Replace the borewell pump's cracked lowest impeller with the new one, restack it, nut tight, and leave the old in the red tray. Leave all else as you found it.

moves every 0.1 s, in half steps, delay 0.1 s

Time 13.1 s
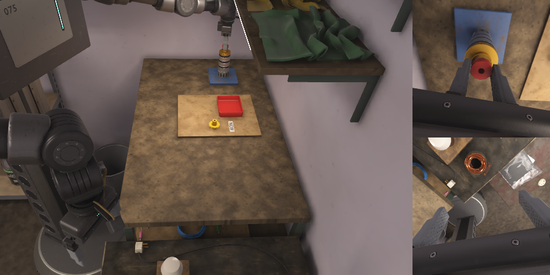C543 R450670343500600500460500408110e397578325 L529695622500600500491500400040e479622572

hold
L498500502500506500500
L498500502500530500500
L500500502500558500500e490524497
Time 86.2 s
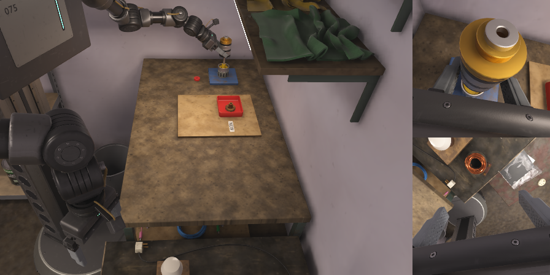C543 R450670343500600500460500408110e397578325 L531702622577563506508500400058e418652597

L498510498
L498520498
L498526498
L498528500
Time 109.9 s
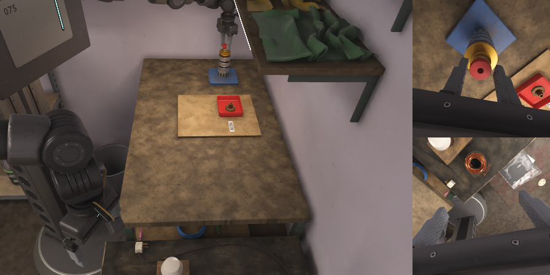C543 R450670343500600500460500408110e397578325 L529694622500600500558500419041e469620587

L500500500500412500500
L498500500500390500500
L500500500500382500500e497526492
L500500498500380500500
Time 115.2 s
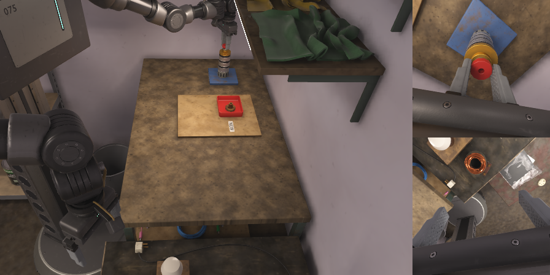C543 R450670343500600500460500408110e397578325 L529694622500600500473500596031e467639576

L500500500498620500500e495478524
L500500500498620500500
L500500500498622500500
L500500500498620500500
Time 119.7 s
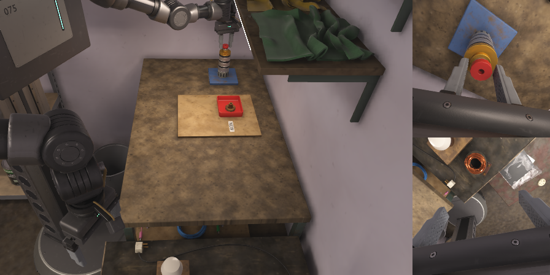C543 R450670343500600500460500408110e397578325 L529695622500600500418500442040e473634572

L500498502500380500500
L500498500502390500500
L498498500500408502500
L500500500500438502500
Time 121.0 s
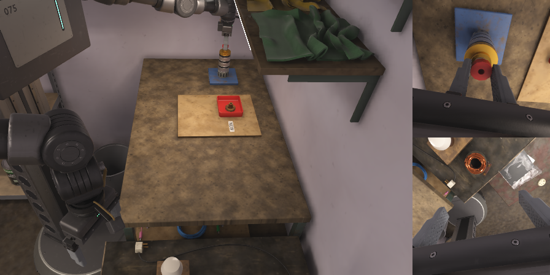C543 R450670343500600500460500408110e397578325 L529694622500600500494500400031e478623573

L500500500500542500500
L500500500500574500500
L500500500500602500500e482540498
L500500500500616500500
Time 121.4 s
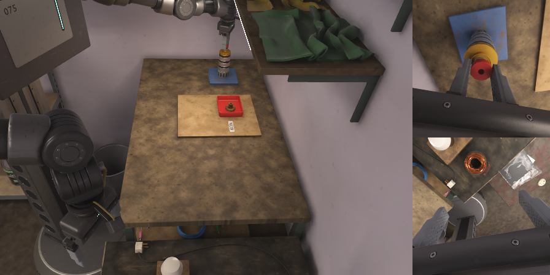C543 R450670343500600500460500408110e397578325 L529694622500600500451500413031e477628572

L500500500500622500500
L500500500500622500500
L500500500500620500500
L500500500500620500500
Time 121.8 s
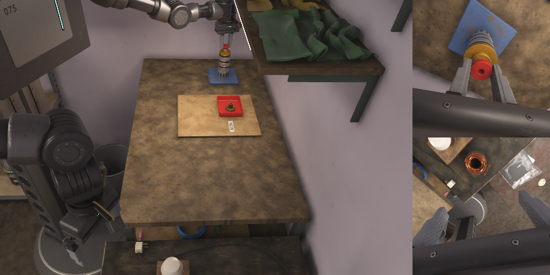C543 R450670343500600500460500408110e397578325 L529695622500600500402500480031e472636573

L500500500500622500500
L500500500498620500500
L500500500498622500500
L500500500500622500500
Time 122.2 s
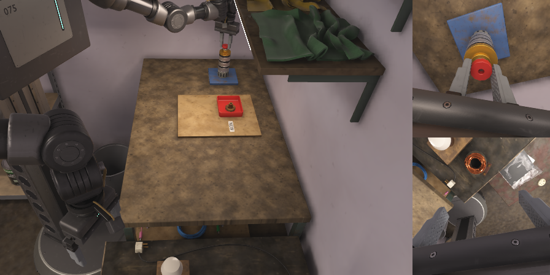C543 R450670343500600500460500408110e397578325 L529695622499600500421500561031e468639574

L500500500500620498500
L500500500500618498500
L500500500500620500500
L500500500498622500500
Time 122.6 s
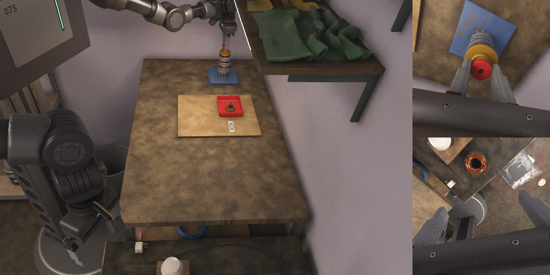C543 R450670343500600500460500408110e397578325 L529695622500600500494500600031e466639577

L500500500498620500500
L500500500498622500500
L500500500498620500500
L500500498500620500500
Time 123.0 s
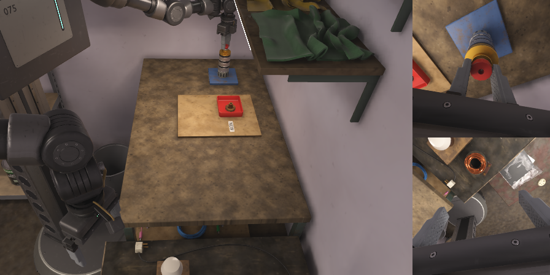C543 R450670343500600500460500408110e397578325 L529695622500600500571500570031e466633582

L500500498500620500500
L500500498500620500500
L500500498500620500500
L500500498500620500500
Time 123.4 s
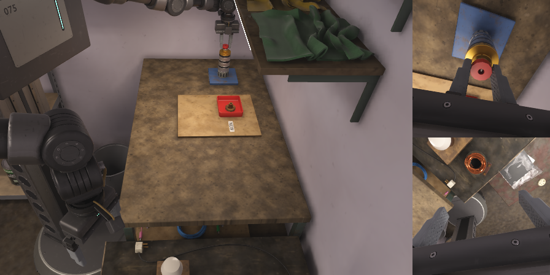C543 R450670343500600500460500408110e397578325 L529695622500600500600500493031e467625586

L500500498500622500500
L500500498500612500500
L500500498500594500500
L500500498500562500500
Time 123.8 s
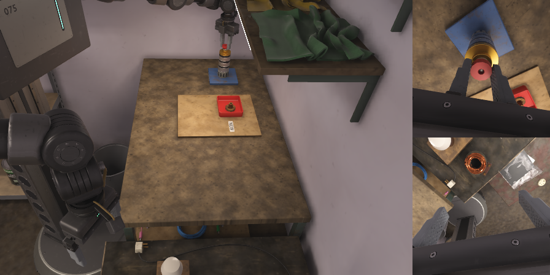C543 R450670343500600500460500408110e397578325 L529695622500600500571500430031e469620587

L500500500500530500500
hold
hold
hold
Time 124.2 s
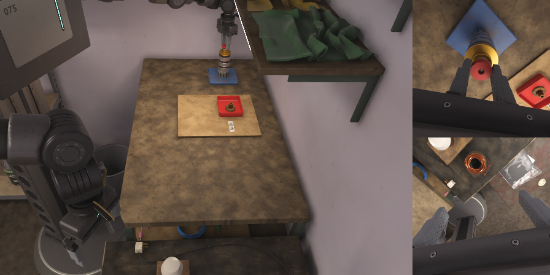C543 R450670343500600500460500408110e397578325 L529695622500600500555500417031e469619587

L500500498500500500510
hold
hold
hold
hold
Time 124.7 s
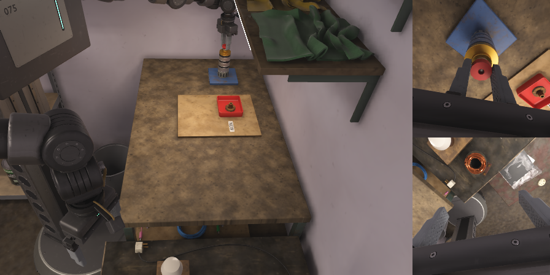C543 R450670343500600500460500408110e397578325 L529695622500600500555500417033e469619587

hold
L500498502500494500500
L498498502500470500500e498508500
L498498502500442500500
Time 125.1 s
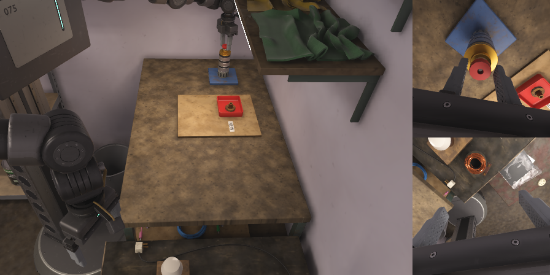C543 R450670343500600500460500408110e397578325 L529695622500600500562500422041e469620587

L500500500500412500500
L500500500500392500500e496516496
L500500498500382502500
L500500500500380500500e495530489
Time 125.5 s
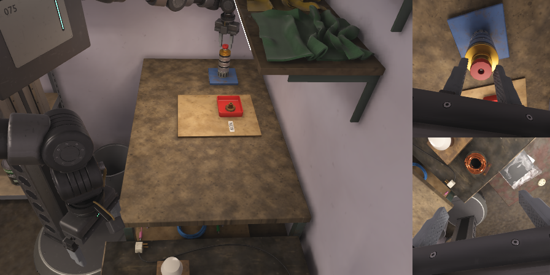C543 R450670343500600500460500408110e397578325 L529695622500600500595500470041e468622587

L500500500500380500500
L498500500500378500500
L500500500500378500500
L500500500500378500500e497544474
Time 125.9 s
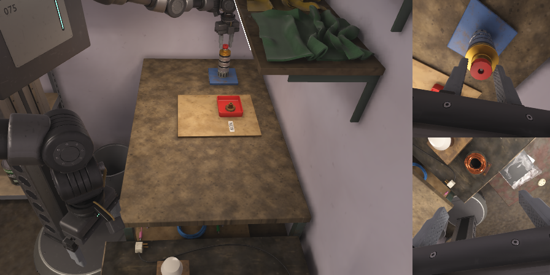C543 R450670343500600500460500408110e397578325 L529695622500600500579500561041e467630584

L500500500500378502500
L498500498500380502500
L500500500502380500500
L500500500502380500500
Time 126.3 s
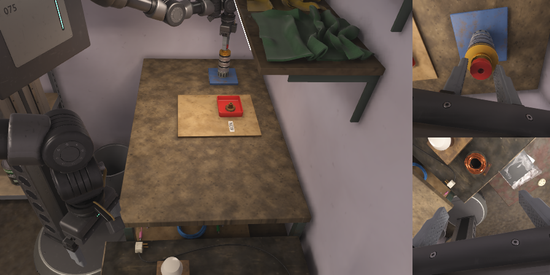C543 R450670343500600500460500408110e397578325 L529695622500600500505500600041e466637578

L500500500500382500500
L500500498500380500500
L500500500500380500500
L500500500500380500500
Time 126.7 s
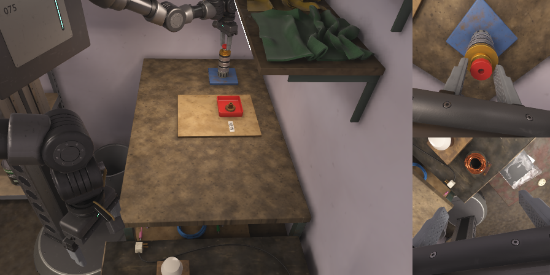C543 R450670343500600500460500408110e397578325 L529695622500600499428500569041e467639575

L500500500500382502500
L500500500500382502500
L500498500502380500500
L498500500502378500500
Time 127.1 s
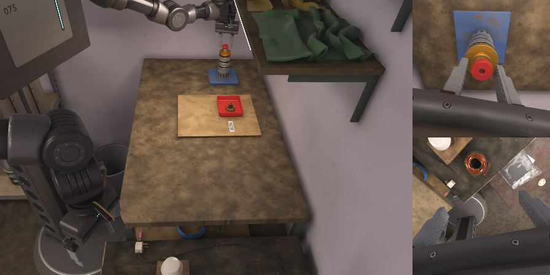C543 R450670343500600500460500408110e397578325 L529695622500600500400500492041e471637573

L498500500500380500500
L500498500500380500500e524466499
L500498500500382502500
L500498500500382502500
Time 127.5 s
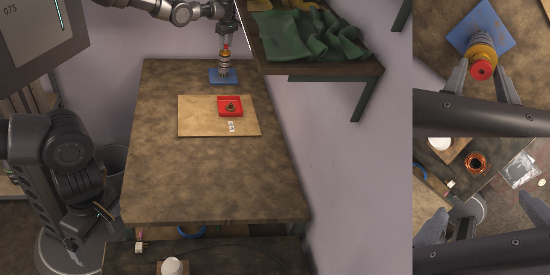C543 R450670343500600500460500408110e397578325 L529695622500600500441500419041e476630572

L498498500500400500500
L498500500500420500500
L500500500500456500500
L500498500500482500500
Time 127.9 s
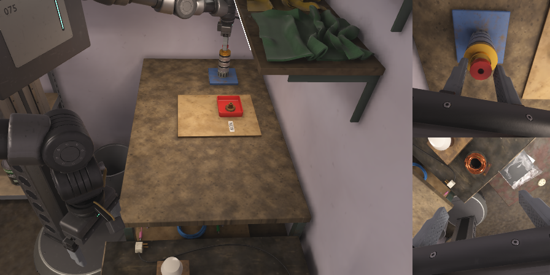C543 R450670343500600500460500408110e397578325 L529695622500600499494499400041e478623573

L500500500
hold
hold
hold
L500500500500502500460
